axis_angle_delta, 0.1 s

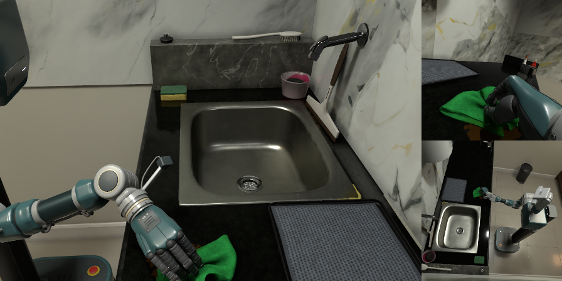R 531 -396 883, 56 -24 -79, 30 -83 47, 5, tips 16 33 125, 21 50 125, 5 57 127, -13 47 122, -28 87 110. Camera 534 -856 1453, 5 84 -54, 100 -6 0

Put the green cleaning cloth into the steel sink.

position: 0.1 2.8 0.9; rotation: 0.72 0.04 0.69 0.8; gripper: 0.0; thumb: 0.3 3.4 -1.6; index: -0.2 -1.8 -0.9; middle: 0.0 -1.4 -0.7; ring: 0.1 -0.4 -0.2; little: 0.1 0.1 0.0
